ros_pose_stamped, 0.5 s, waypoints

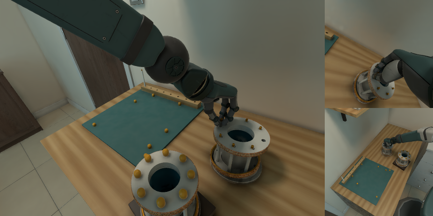R 697 -168 140, 10 -6 -99, 96 -24 11, 0, tips 16 38 124, 22 55 125, 4 51 125. Base. Camera 403 -362 425, 44 70 -57, 79 -61 -13
pose: {position: {x: 0.6973, y: -0.1680, z: 0.1397}, orientation: {x: 0.787, y: 0.614, z: 0.021, w: 0.052}}
gripper: {position: 0.0000}
thumb: {thumb_x: 0.0157, thumb_y: 0.0380, thumb_z: 0.1241}
index: {index_x: 0.0216, index_y: 0.0545, index_z: 0.1249}
middle: {middle_x: 0.0042, middle_y: 0.0514, middle_z: 0.1252}
base: {forward: 0.0000, left: 0.0000, turn_left: 0.000}

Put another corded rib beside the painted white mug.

pose: {position: {x: 0.6971, y: -0.1680, z: 0.1343}, orientation: {x: 0.788, y: 0.613, z: 0.022, w: 0.053}}
thumb: {thumb_x: 0.0156, thumb_y: 0.0389, thumb_z: 0.1244}
index: {index_x: 0.0214, index_y: 0.0535, index_z: 0.1254}
middle: {middle_x: 0.0041, middle_y: 0.0512, middle_z: 0.1253}
base: {forward: 0.0001, left: 0.0000, turn_left: 0.000}
